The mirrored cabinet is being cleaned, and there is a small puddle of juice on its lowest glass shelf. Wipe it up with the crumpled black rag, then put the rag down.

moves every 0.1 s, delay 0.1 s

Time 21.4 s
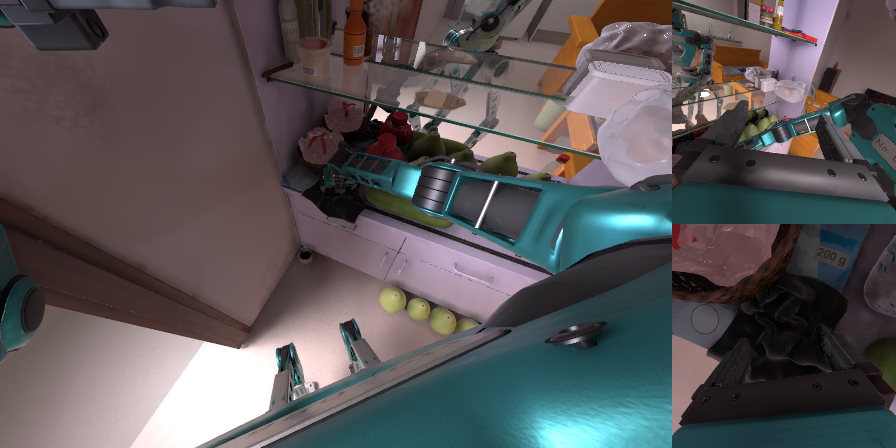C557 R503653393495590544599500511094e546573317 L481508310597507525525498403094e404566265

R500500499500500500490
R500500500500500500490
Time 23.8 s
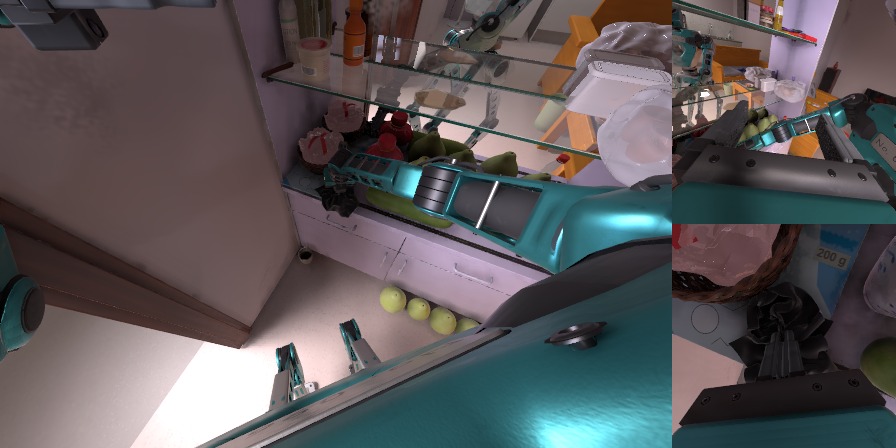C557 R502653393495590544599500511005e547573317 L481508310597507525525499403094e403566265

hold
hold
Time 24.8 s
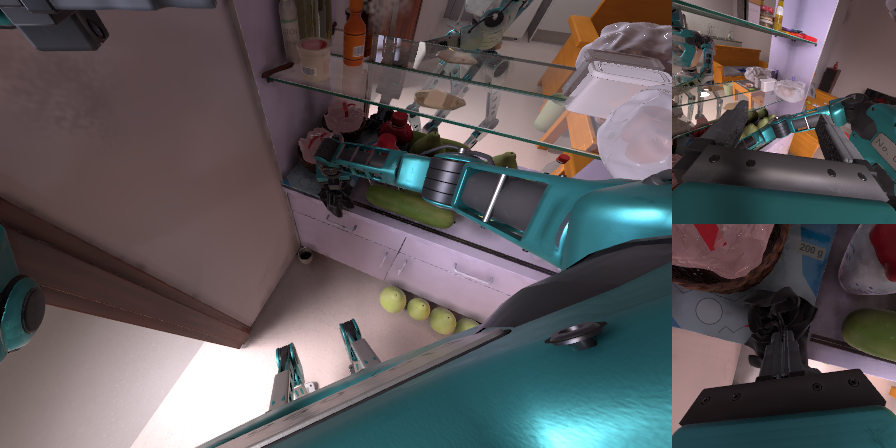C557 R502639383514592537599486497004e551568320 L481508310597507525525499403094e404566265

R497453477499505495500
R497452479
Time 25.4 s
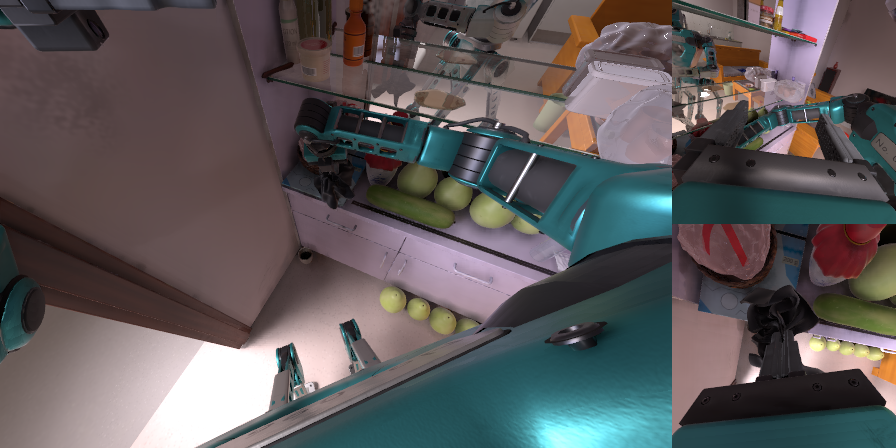C557 R500607370514590541599487495004e562560325 L481508310597507525525499403094e404566265

R499449486506495507500
R500449488506494508500
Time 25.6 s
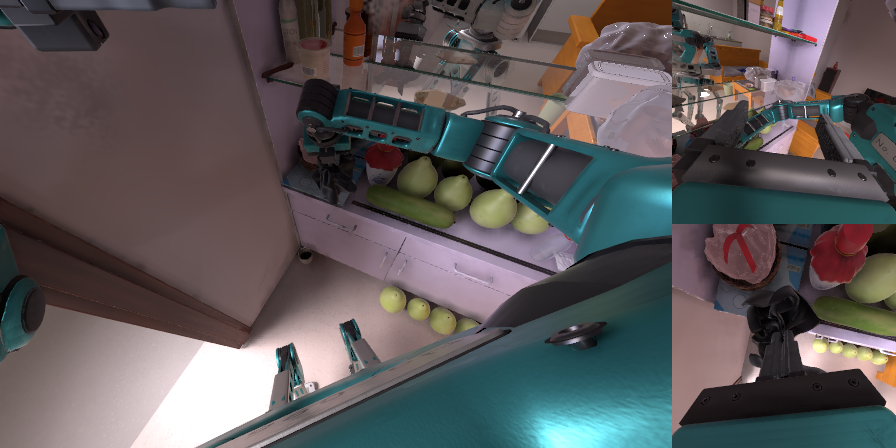C557 R500599368509589544600491497004e565558325 L481508310597507525525499403094e404566265

R502449490506494509500
R505449492506495510500
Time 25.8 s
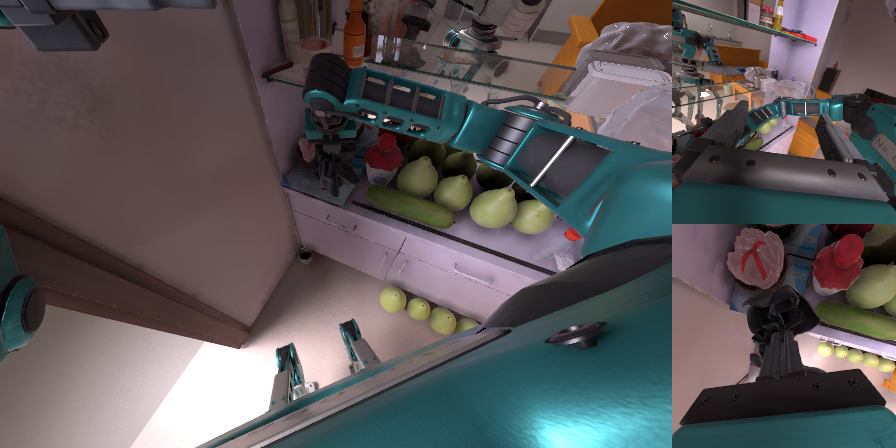C557 R500585365499587550600499503004e572553326 L481508310597507525525499403094e404566265

R507449494506496510500
R511449498506496509500
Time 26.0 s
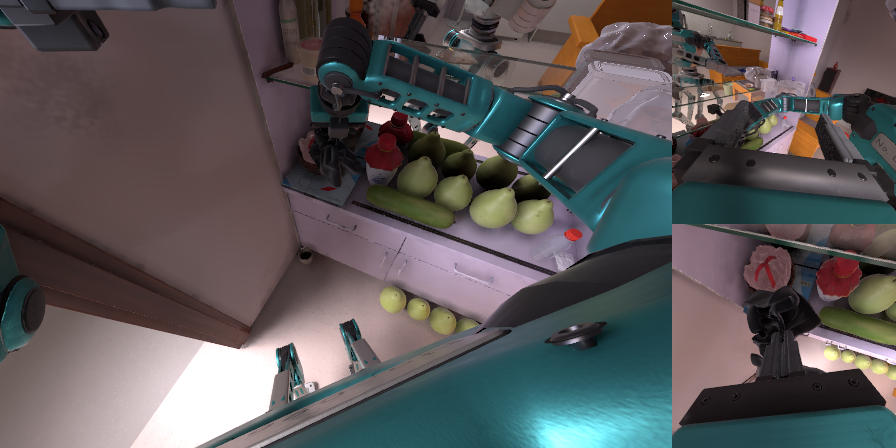C557 R501576364493585553600505505004e574552326 L481508310597507525525499403094e404566265

R516451503505497508500
R522455509504499507500
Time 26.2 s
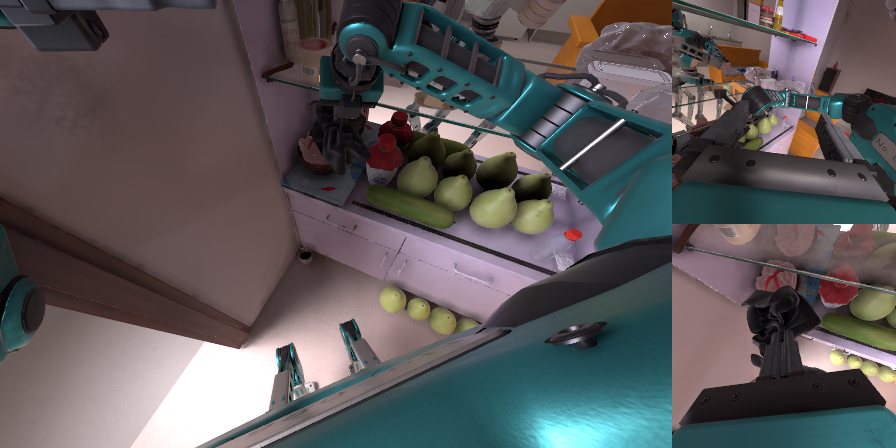C557 R505562364485581557599513509004e582546325 L481508310597507525525499403094e404566265

R527461514503501505500
R532469521502503503500
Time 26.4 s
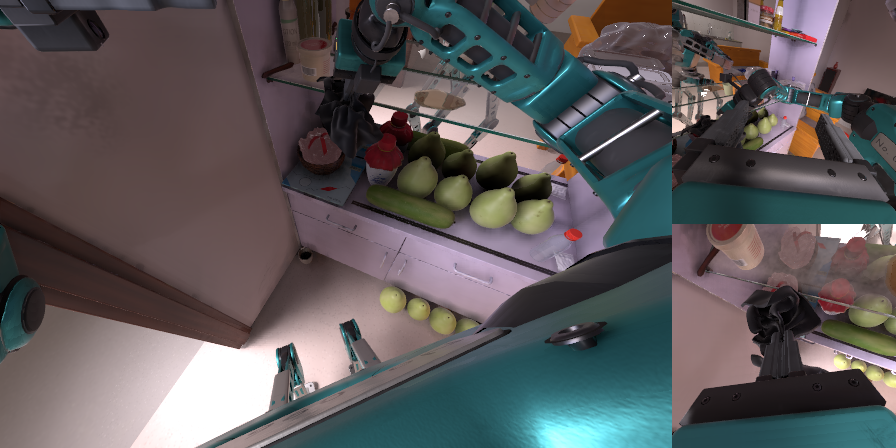C557 R511554367482579559598516509004e587543324 L481508310597507525525499403094e404566265

R537477527500505502500
R539487531499508499500
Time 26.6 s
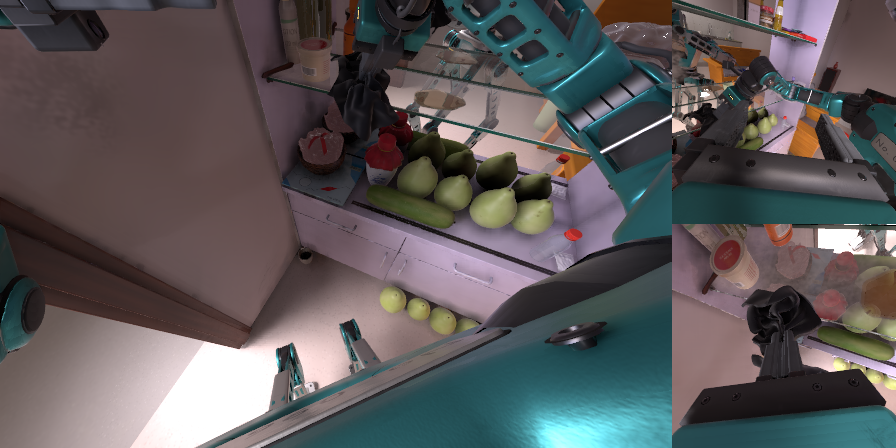C557 R519548373482579559598518505004e591540322 L481508310597507525525499403094e404566265

R540495533498511496500
R537500531496514494500
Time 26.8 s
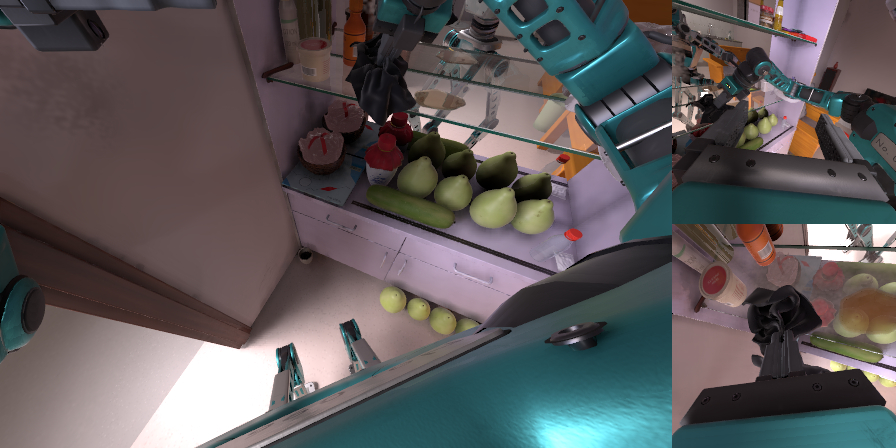C557 R526547378487579559599516500004e592539322 L481508310597507525525499403094e403566265

R533504526495515492500
R525507519495514491500
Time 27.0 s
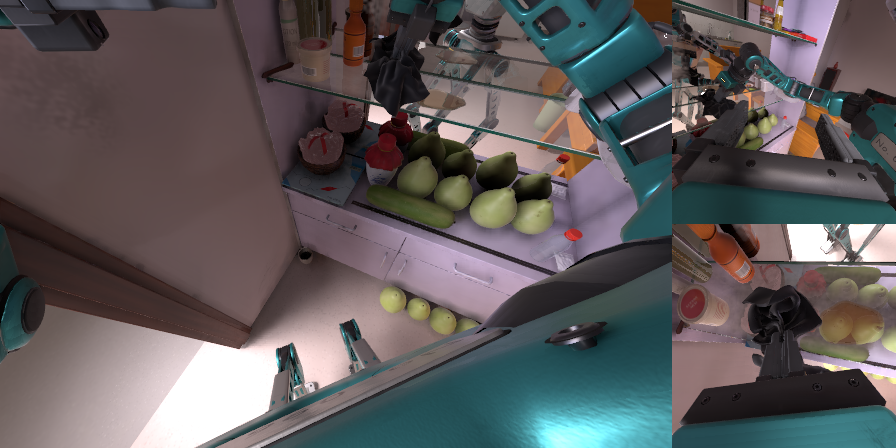C557 R536548386501583556598509485004e591537323 L481508310597507525525499403094e403566265

R517509513495512492500
R512514509495508495500
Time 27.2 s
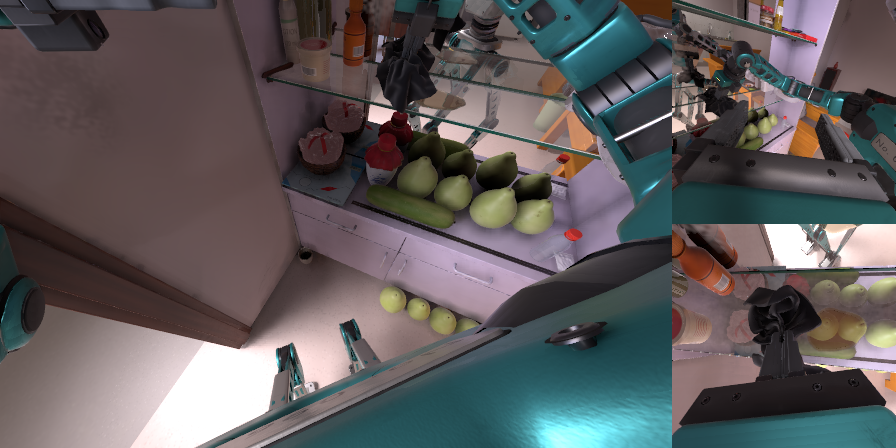C557 R539549388508584553598504478004e590536323 L481508310597507525525499403094e403566265

R508521506494504499500
R505526503494502501500
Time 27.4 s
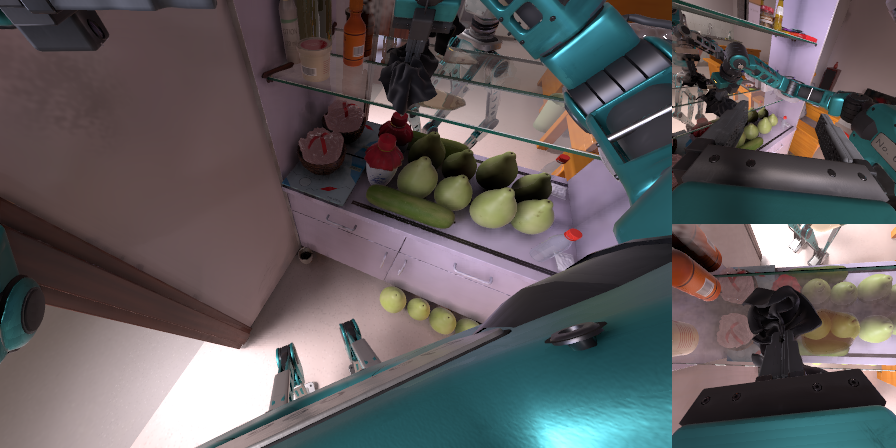C557 R542554391513587548596500473004e588537324 L481508310597507525525499403094e403566265

R502528501494500501500
R500528499494500501500
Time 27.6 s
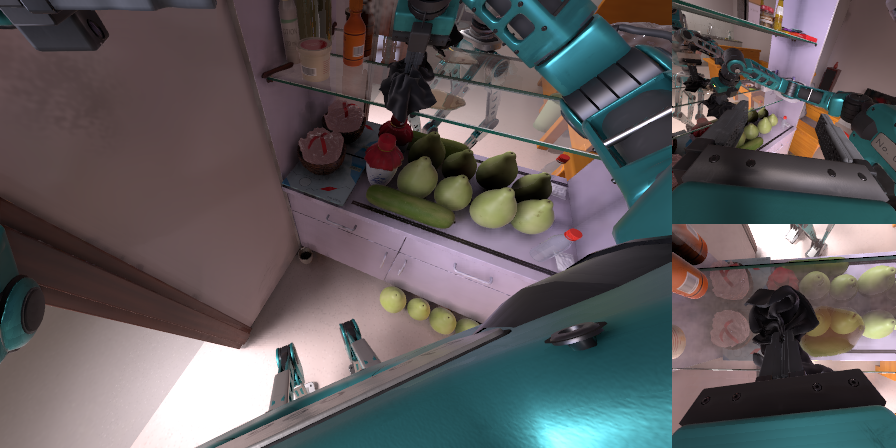C557 R542560391513589544596500473004e588539324 L481508310597507525525499403094e403566265

R500526498494500502500
R499516499
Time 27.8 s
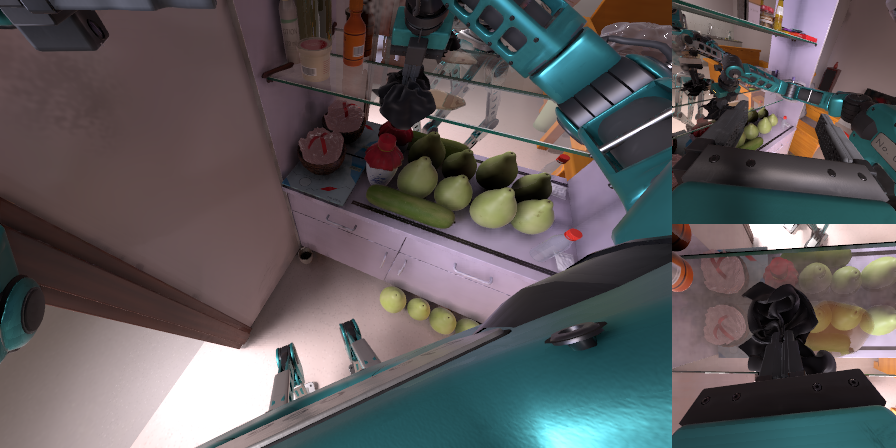C557 R542566390512591540596500473004e588541323 L481508310597507525525499403094e403566265

hold
hold
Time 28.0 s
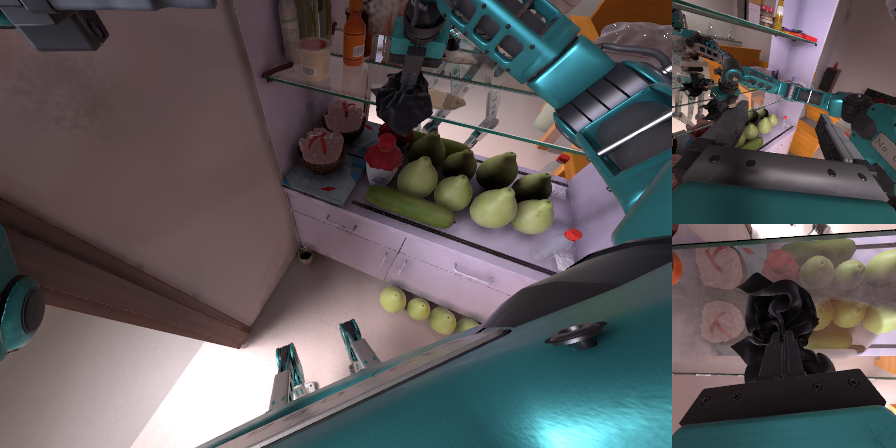C557 R542567391511591539596500473004e588541323 L481508310597507525525499403094e403566265

hold
hold
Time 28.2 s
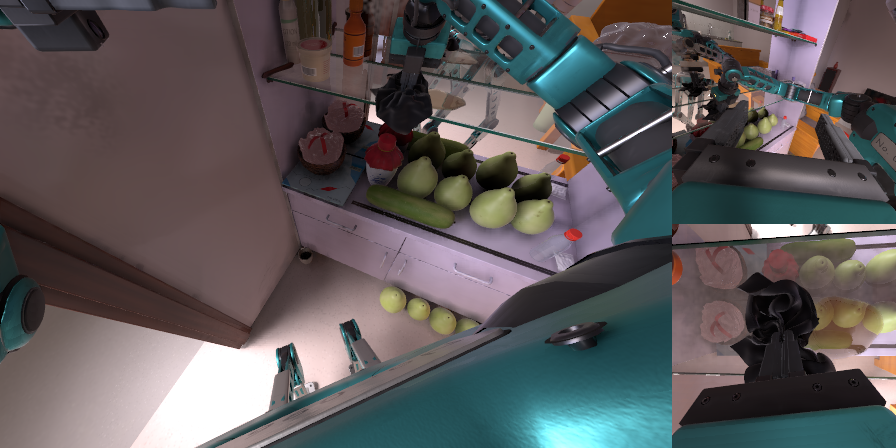C557 R542567390511591539596500473004e588541323 L481508310597507525525499403094e403566265

hold
hold
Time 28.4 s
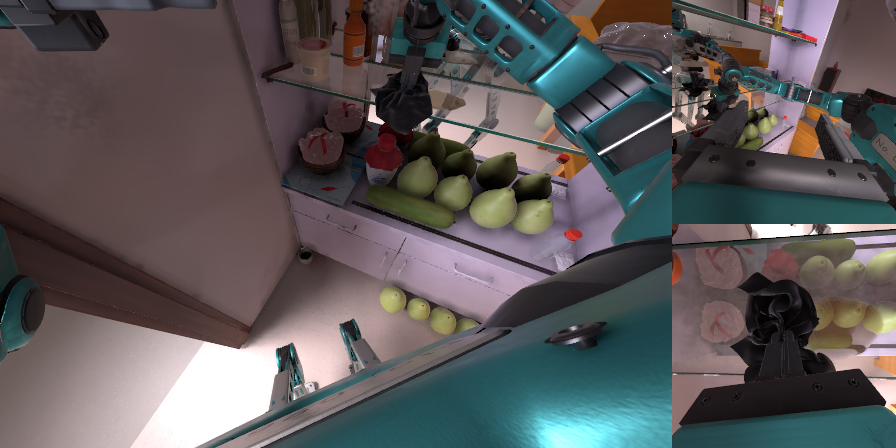C557 R542567390511591539596500473004e588541323 L481508310597507525525499403094e404566265

hold
hold
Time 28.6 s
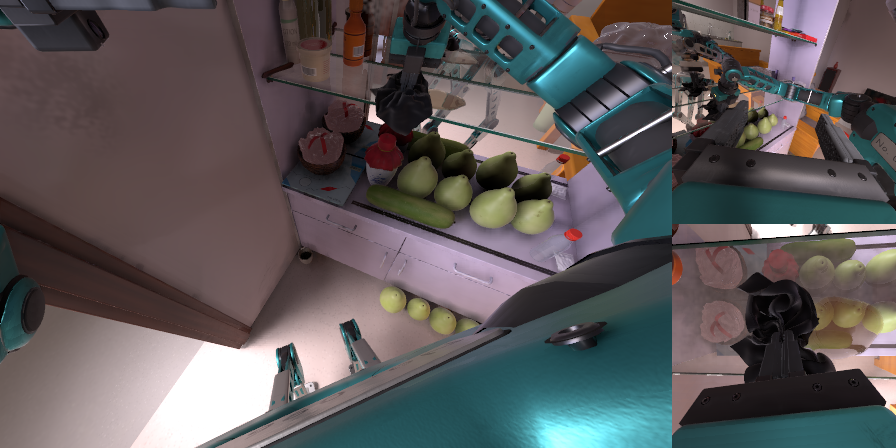C557 R542567390511591539596500473004e588541323 L481508310597507525525499403094e404566265

hold
hold
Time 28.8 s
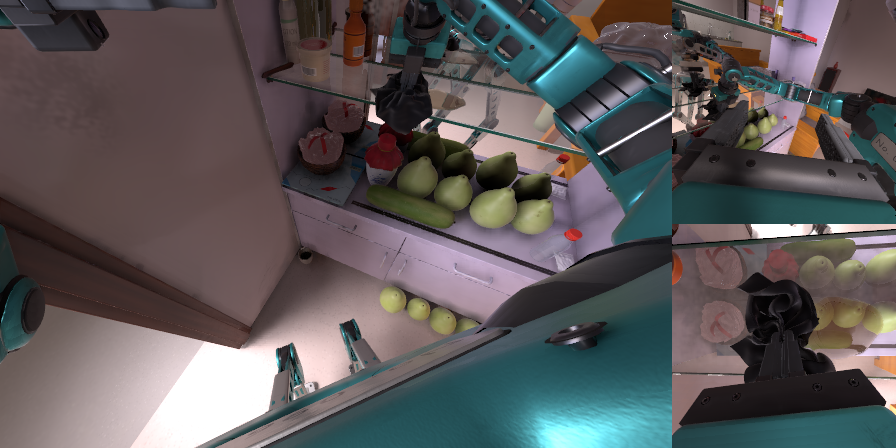C557 R542567390511591539596500473004e588541323 L481508310597507525525499403094e404566265

hold
hold
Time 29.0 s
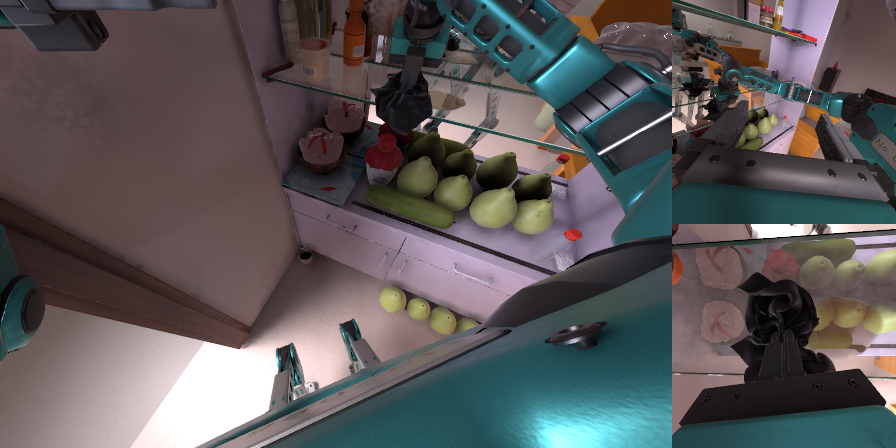C557 R542567390511591539596500473004e588541323 L481508310597507525525499403094e404566265

hold
R509503496
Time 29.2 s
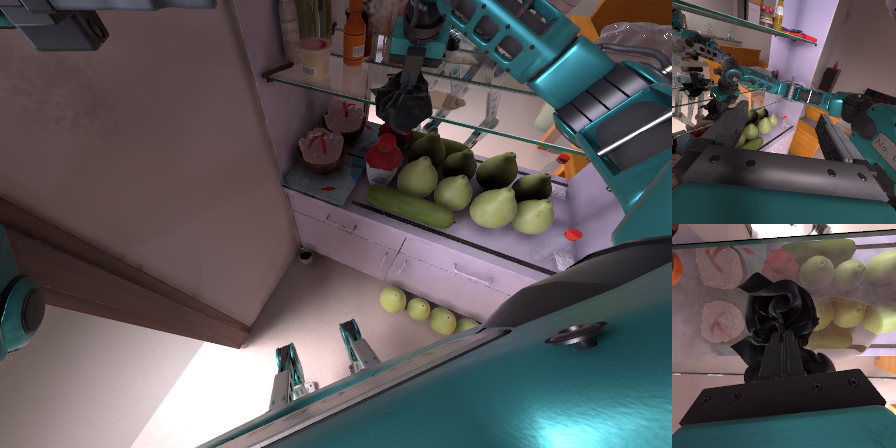C557 R542567390511591539596500473004e588541323 L481508310597507525525499403094e404566265

R517506492499501500500
R521505491
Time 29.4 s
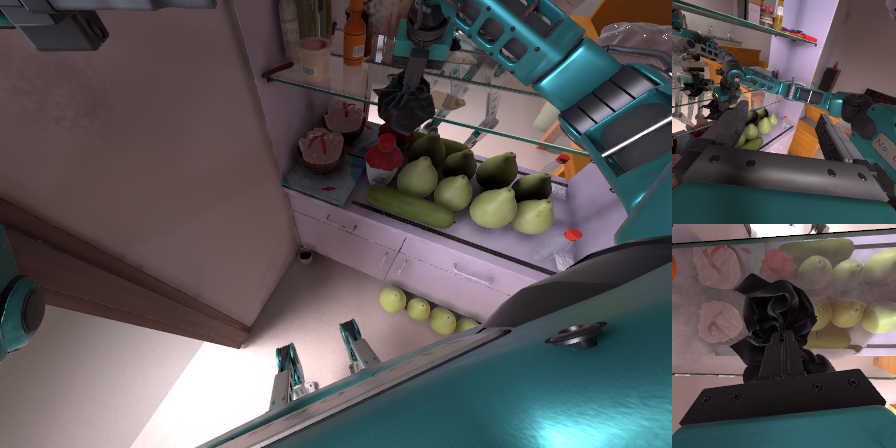C557 R545568389511591539596500473004e590542322 L481508310597507525525499403094e404566265

R521503491
R521503490
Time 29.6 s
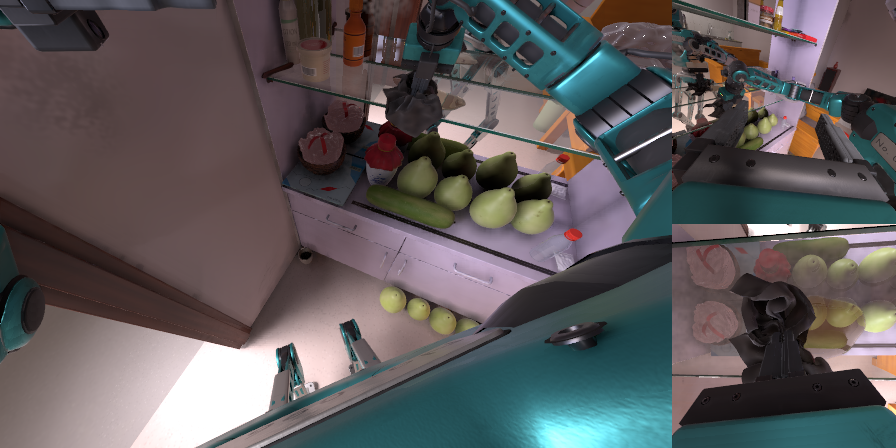C557 R550569387511591539596500472004e596541319 L481508310597507525525499403094e404566265

R521502490
R521502490
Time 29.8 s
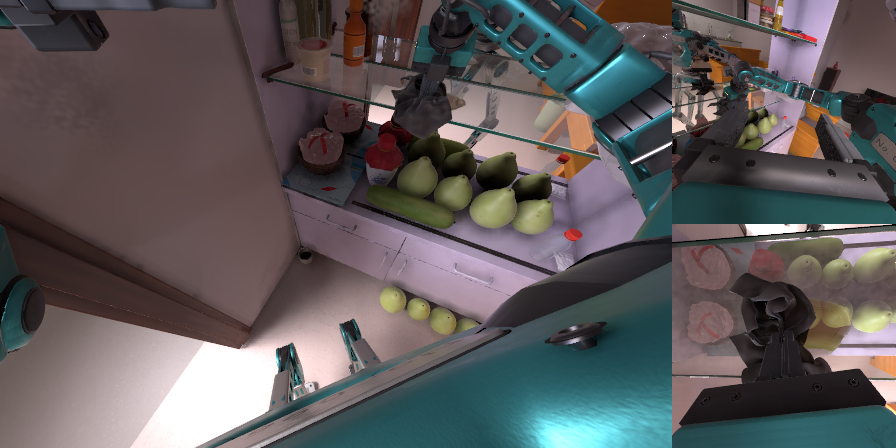C557 R555569385511591539596500472004e600541316 L481508310597507525525499403094e404566265

R521502491
R521502491
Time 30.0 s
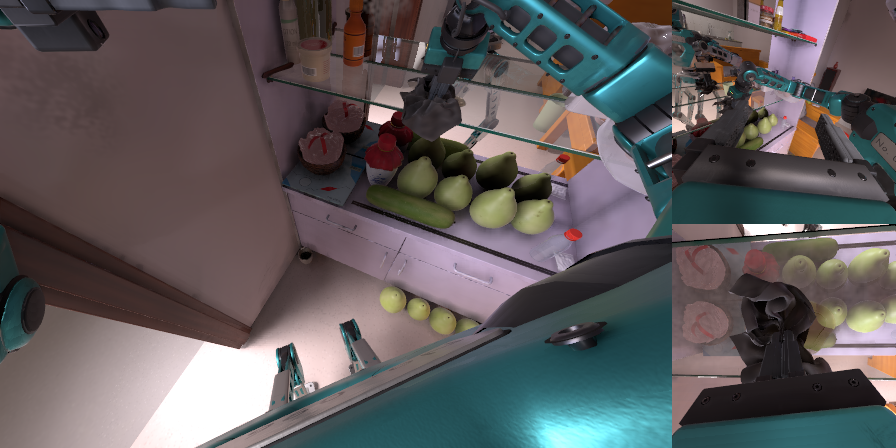C557 R558569383511591539596500472004e602540314 L481508310597507525525499403094e404566265

R521502490
R521502490
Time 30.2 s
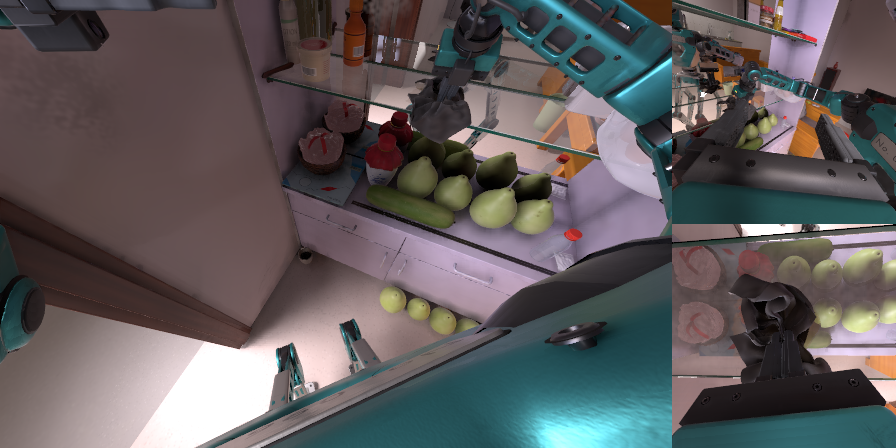C557 R564569381511591539596500472004e608539309 L481508310597507525525499403094e404566265

R521502490
R521502490
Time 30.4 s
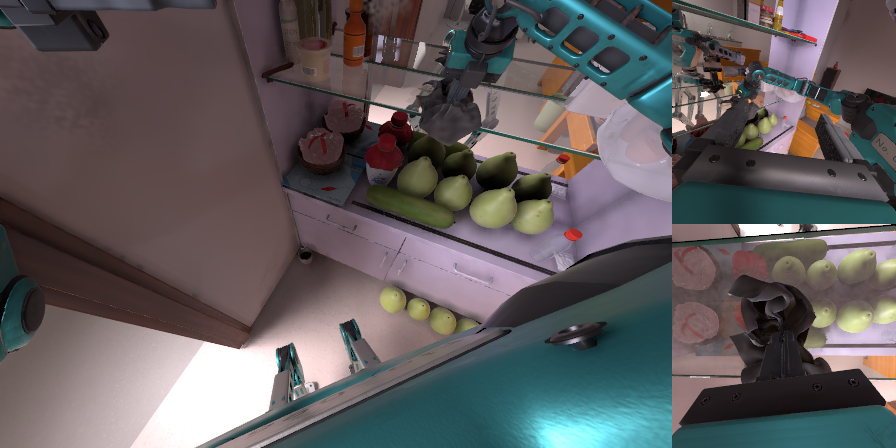C557 R568569378511591539596500472004e612537306 L481508310597507525525499403094e404566265

R522502490
R521502490
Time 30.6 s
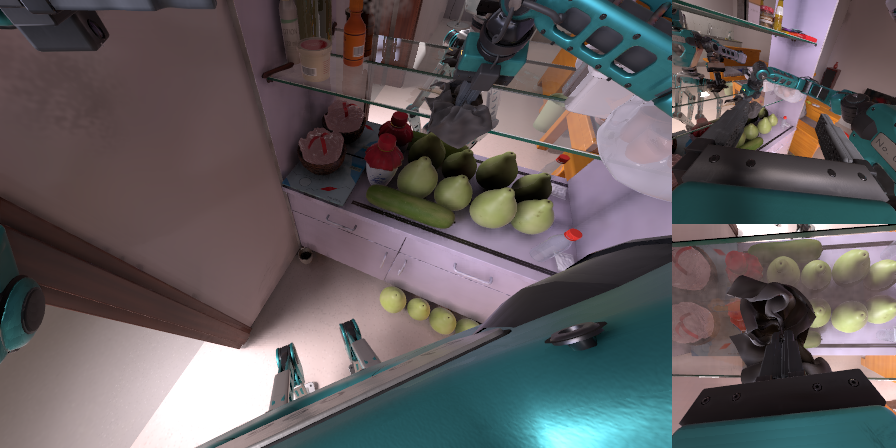C557 R573569376511591539596500472004e615535302 L481508310597507525525499403094e404566265

R520502489
R515502485
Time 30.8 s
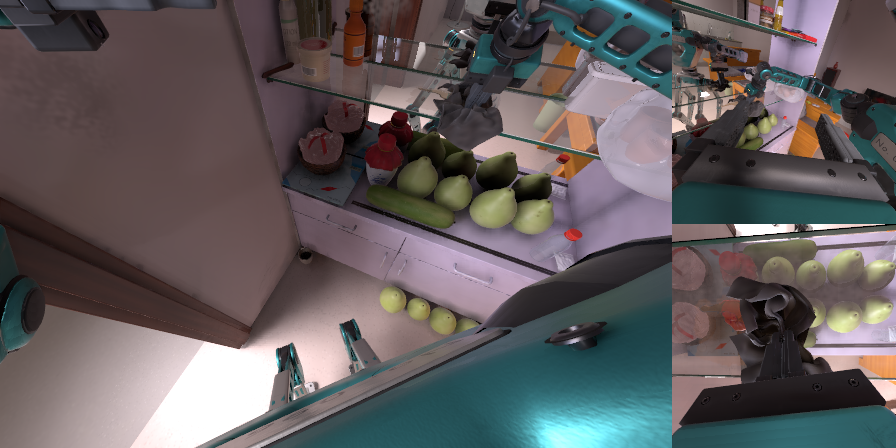C557 R576569375511591539596500472004e617533300 L481508310597507525525499403094e404566265

R508502482
R496502484
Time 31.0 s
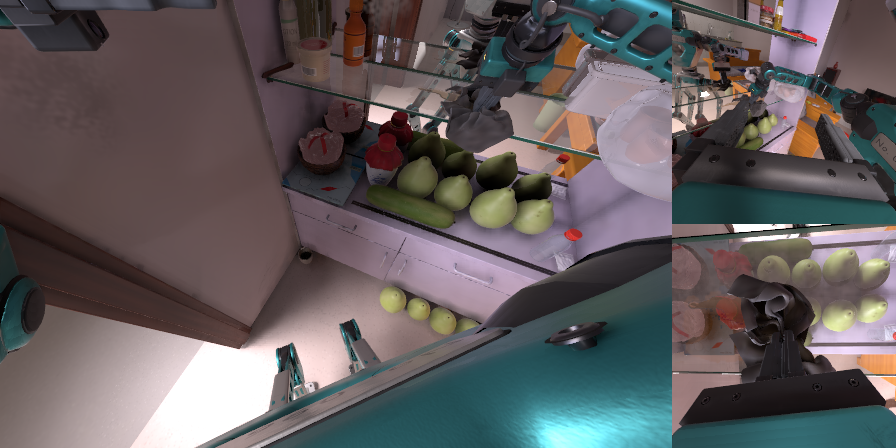C557 R579569370511591539596500472004e621529294 L481508310597507525525499403094e404566265

R486502488
R480502496
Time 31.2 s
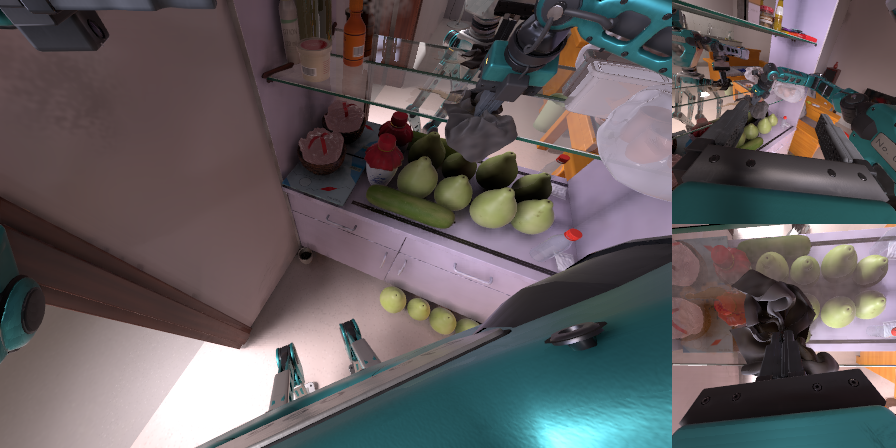C557 R577569367512591539596500472004e621529294 L481508310597507525525499403094e404566265

R478502504
R478501509
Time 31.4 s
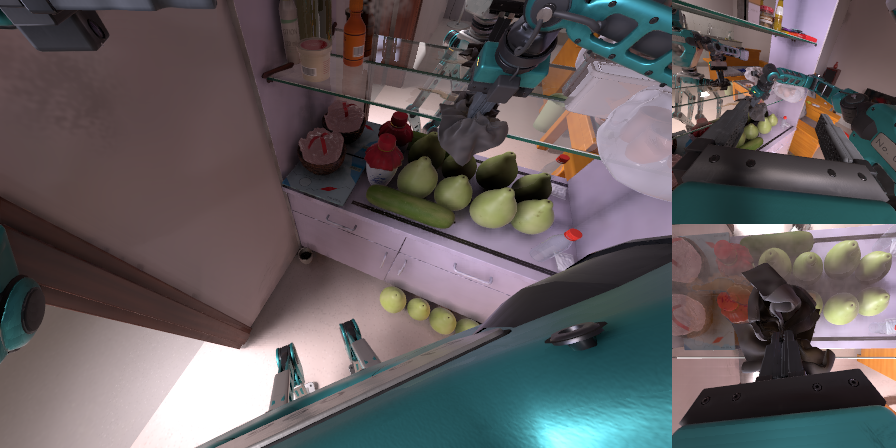C557 R572569368512591539596499472004e618532297 L481508310597507525525499403094e404566265

R478501510
R478502511
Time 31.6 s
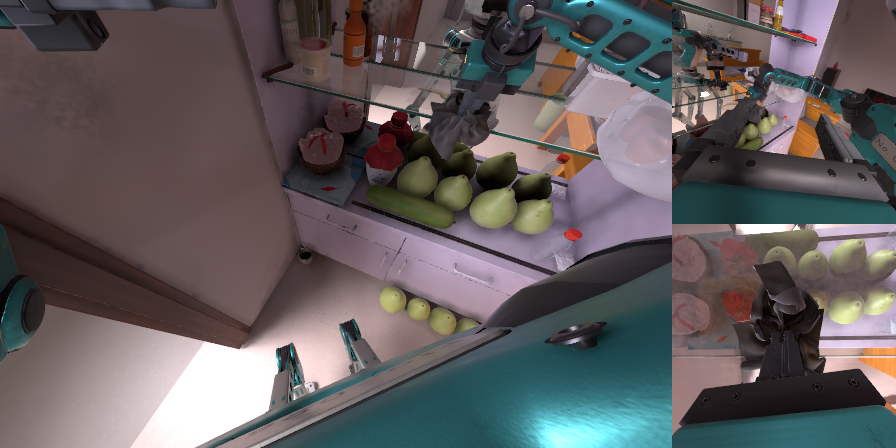C557 R568569369512592538596500472004e617533299 L481508310597507525525499403094e404566265

R478502511
R478502510
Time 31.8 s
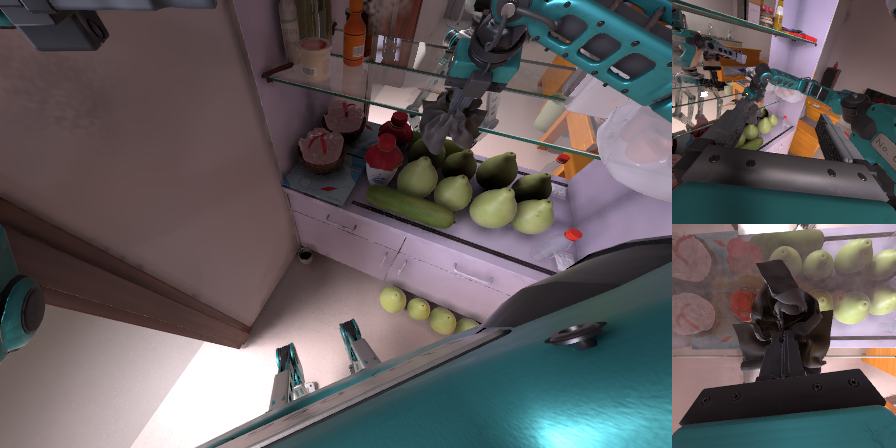C557 R564569372512592539596500472004e613536304 L481508310597507525525499403094e403566265

R478501510
R478501511
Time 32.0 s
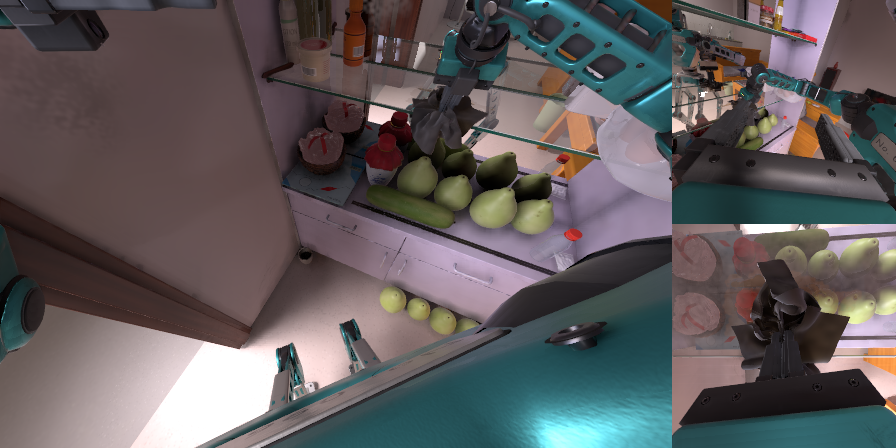C557 R559569373512592539596500472004e610539308 L481508310597507525525499403094e403566265

R478502511
R478502510
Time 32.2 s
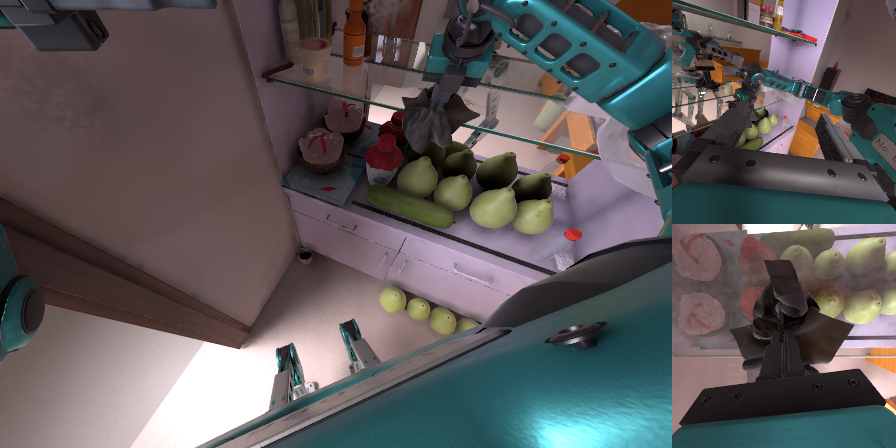C557 R554569376512592538596500472004e603541313 L481508310597507525525499403094e403566265

R478501510
R478502511e482501514
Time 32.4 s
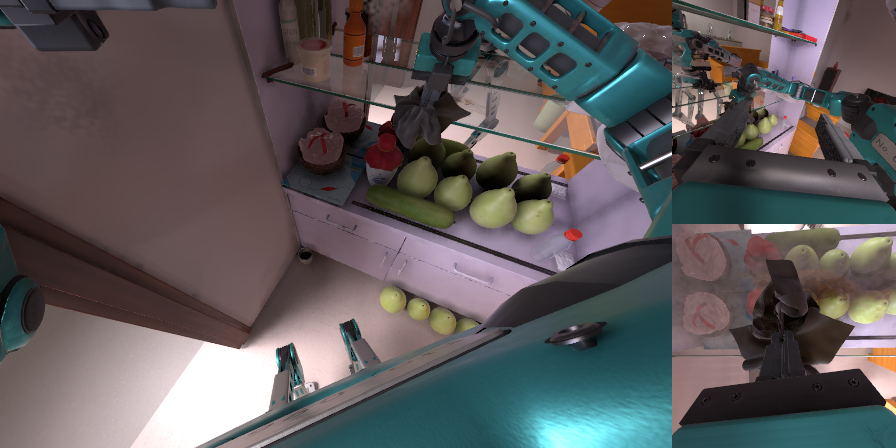C557 R549569378512592538596500472004e599542316 L481508310597507525525499403094e403566265

R478502511
R478501510
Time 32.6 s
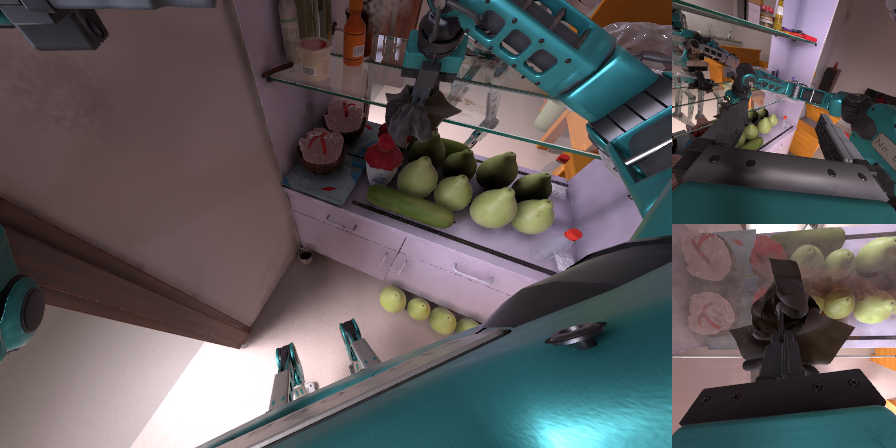C557 R544569381512592539596499472004e595542319 L481508310597507525525499403094e403566265

R478502510
R478502511
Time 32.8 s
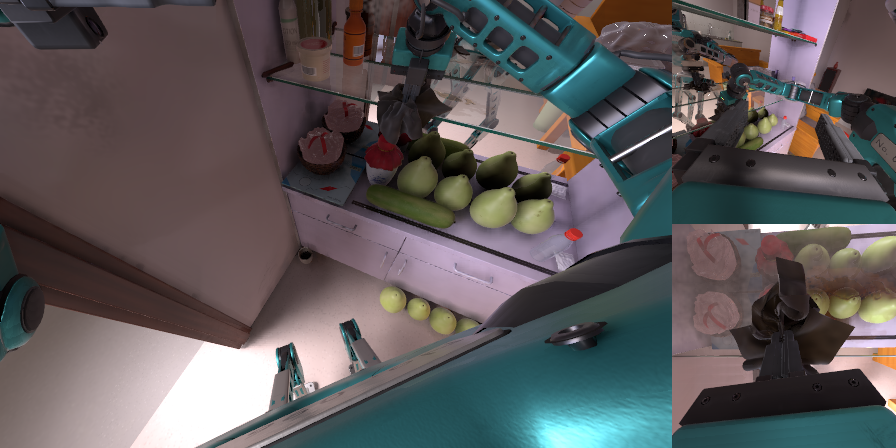C557 R541569382512592538596500472004e593542321 L481508310597507525525499403094e403566265

R480501510
R487501506
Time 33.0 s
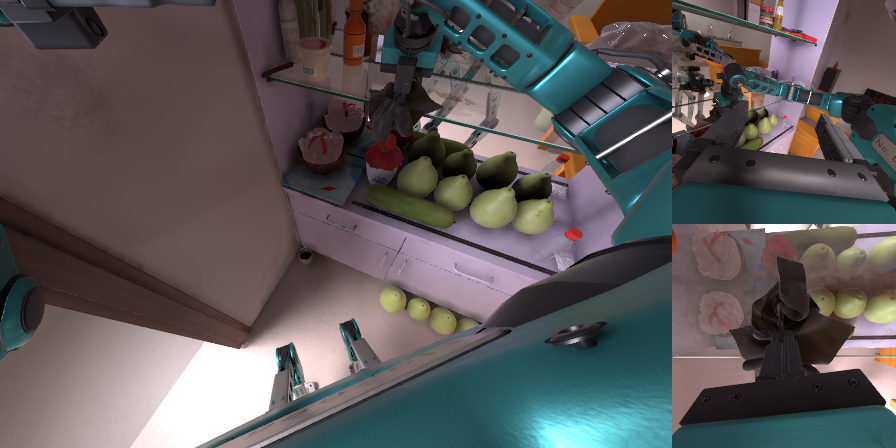C557 R537569384512592538596499472004e589542323 L481508310597507525525499403094e403566265

hold
hold
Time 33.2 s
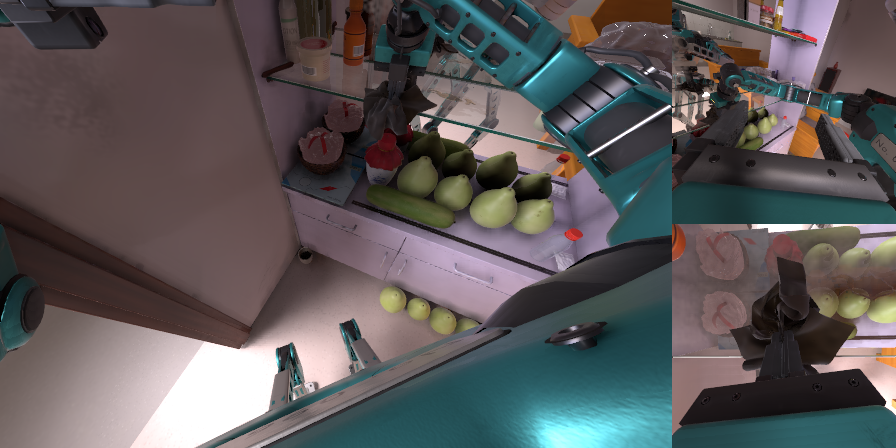C557 R535569385512592539596500472004e586542325 L481508310597507525525499403094e403566265

hold
hold
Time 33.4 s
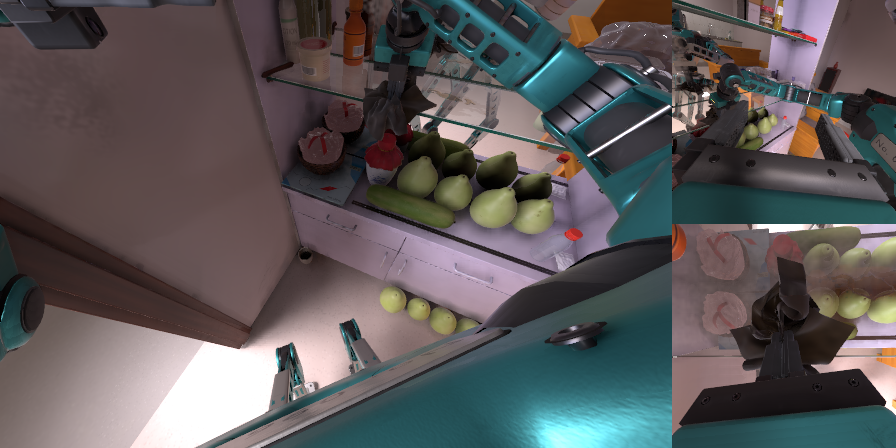C557 R535569385512591539596500472004e586542325 L481508310597507525525499403094e403566265

hold
hold
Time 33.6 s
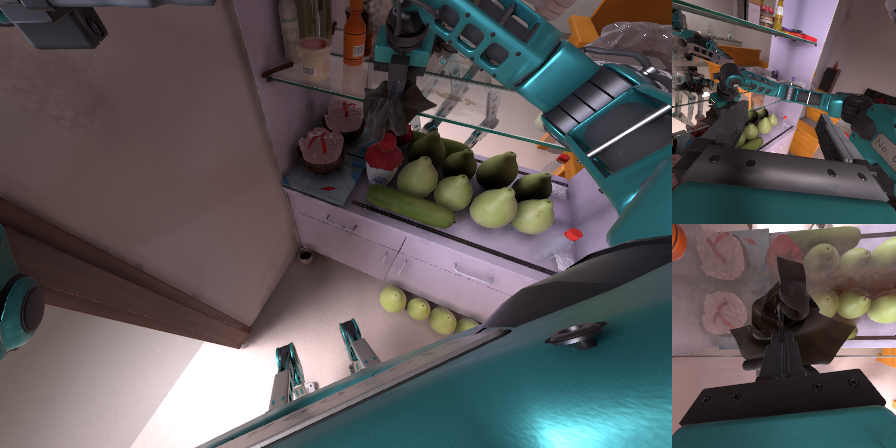C557 R535569385512591539596500472004e586542325 L481508310597507525525499403094e403566265

hold
hold
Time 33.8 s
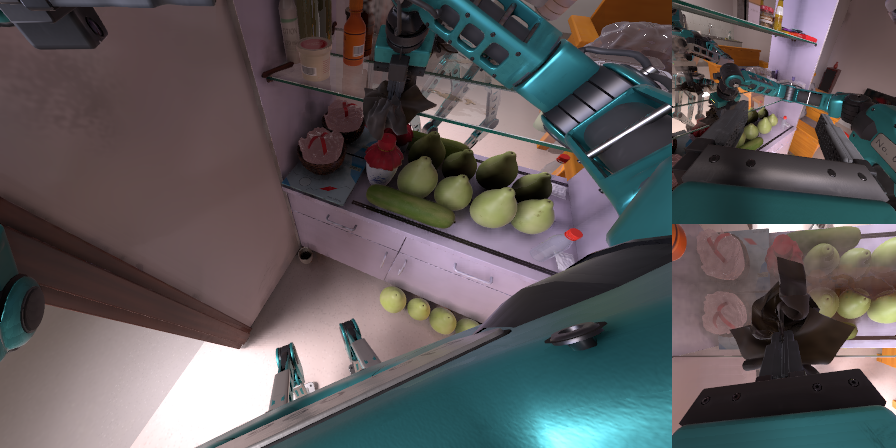C557 R535569385512591539596500472004e586542325 L481508310597507525525499403094e403566265

hold
hold
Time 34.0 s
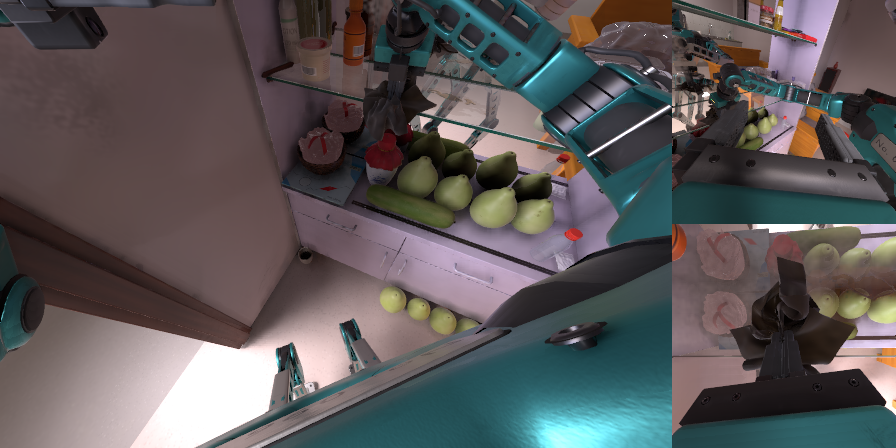C557 R535569385512591539596500472004e586542325 L481508310597507525525499403094e403566265

hold
R501502502
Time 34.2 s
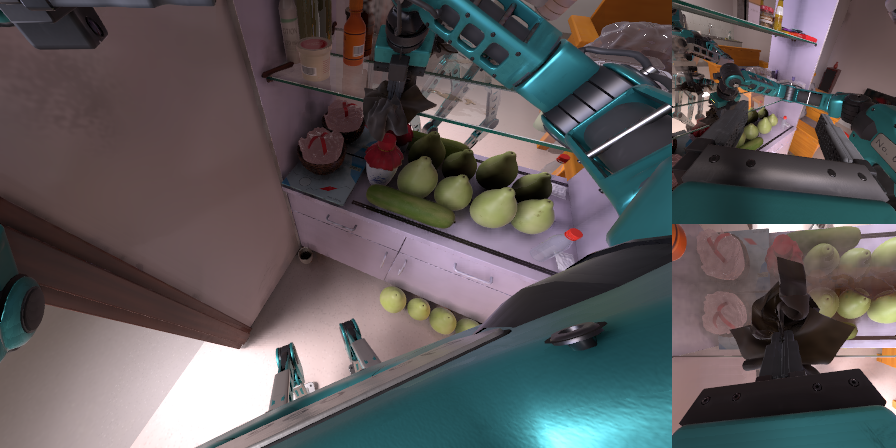C557 R535569385512591539596500472004e586542325 L481508310597507525525499403094e403566265

R509502509
R518502517500500500500
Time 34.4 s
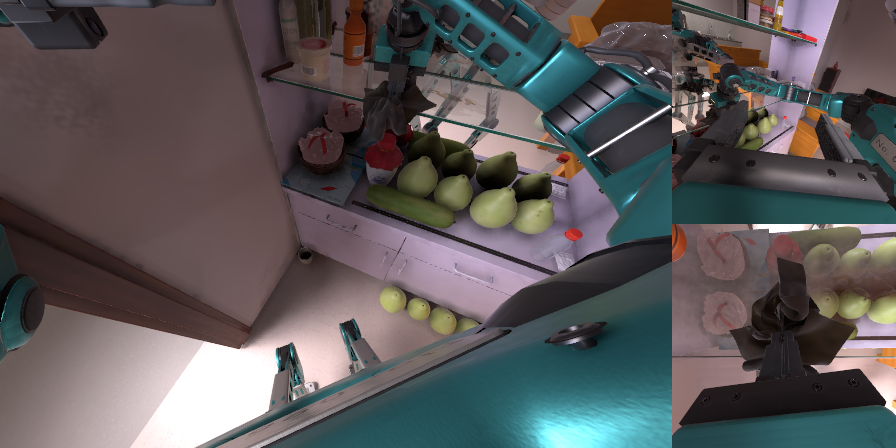C557 R536569387511592539596500472004e586542324 L481508310597507525525499403094e404566265

R523502521
R524502521501500500500
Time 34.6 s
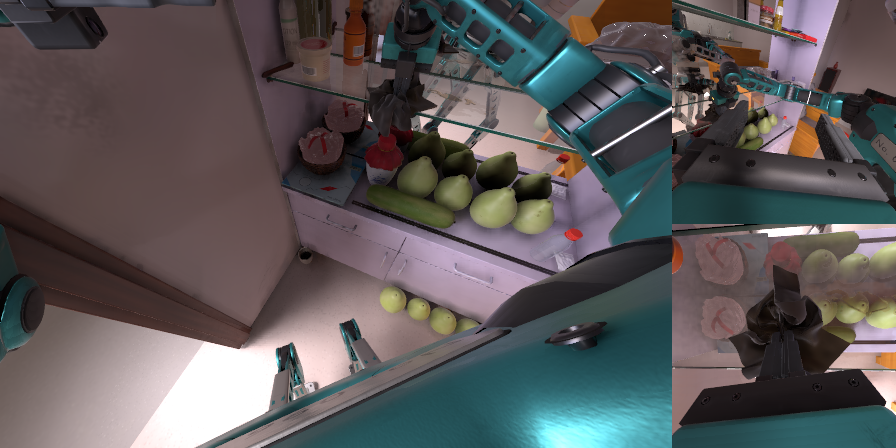C557 R541569391511592539596500472004e587541324 L481508310597507525525499403094e403566265

R526503518
R529503513
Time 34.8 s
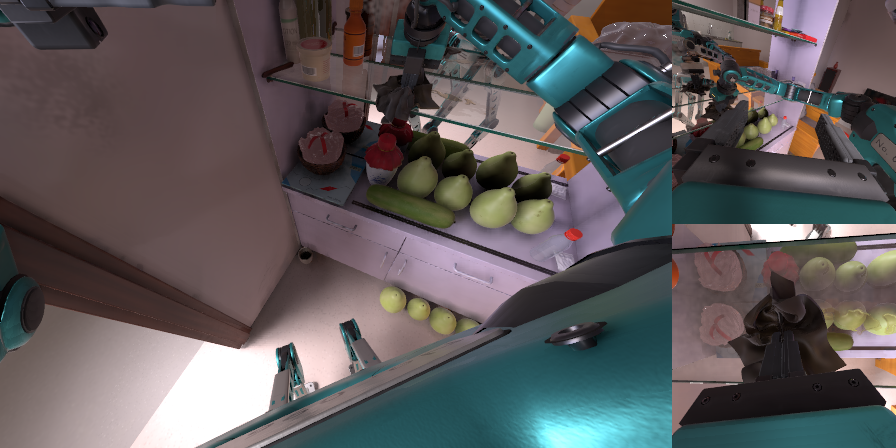C557 R546569395511591540596500473004e589541323 L481508310597507525525499403094e404566265

R530503503
R530503495
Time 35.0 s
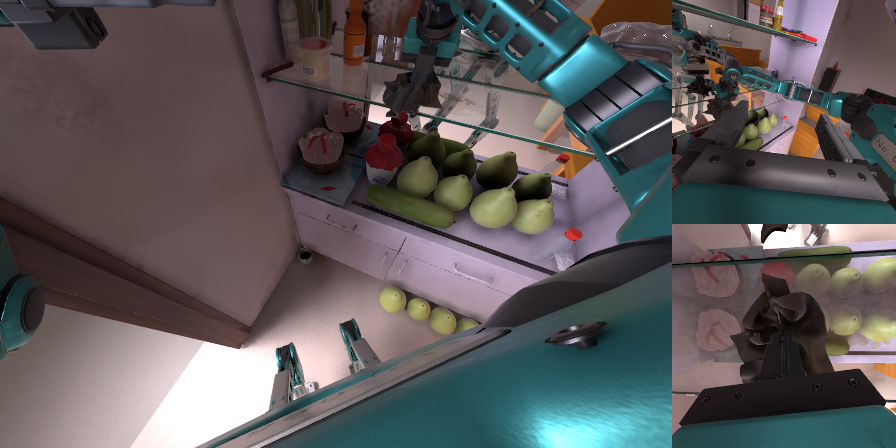C557 R551569396511591540596501473004e591541322 L481508310597507525525499403094e404566265

R530503489
R530502487
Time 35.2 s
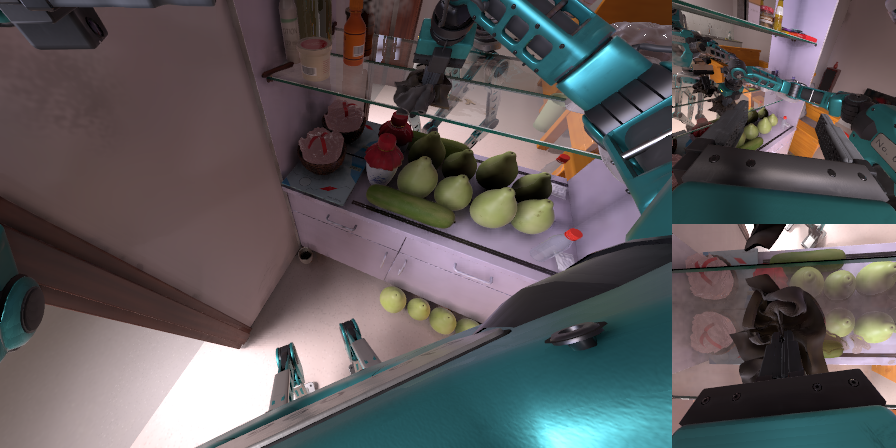C557 R558569394511591540596501473004e598540318 L481508310597507525525499403094e404566265

R529503487
R528503487
